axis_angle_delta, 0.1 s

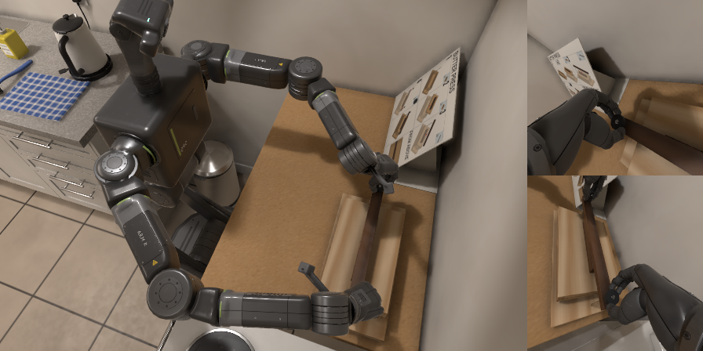R 623 -284 147, -1 0 -100, 63 77 -1, 23, tips 13 29 123, 24 67 125, 6 66 125, -10 40 60, -21 39 55. L 624 76 147, 0 1 -100, -64 -77 -1, 23, tips 16 -28 124, 24 -66 124, 6 -67 125, -9 -40 61, -21 -39 55. Base. Camera 561 -573 1045, -25 53 -81, 94 34 -6

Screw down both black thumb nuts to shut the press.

right position: -0.1 0.0 0.1; rotation: 0.00 -0.02 -1.00 21.9; gripper: 0.8; thumb: 0.4 1.8 -0.6; index: -0.2 -1.0 -0.3; middle: 0.0 -0.9 -0.3; ring: 0.0 0.1 -0.2; little: 0.0 0.0 -0.1
left position: 0.0 0.0 0.1; rotation: -0.01 0.02 -1.00 22.9; gripper: 0.8; thumb: 0.0 -1.8 -0.6; index: -0.1 0.9 -0.3; middle: -0.1 1.0 -0.3; ring: 0.0 0.0 -0.1; little: 0.0 0.0 -0.1
base: 0.0 0.0 0.0
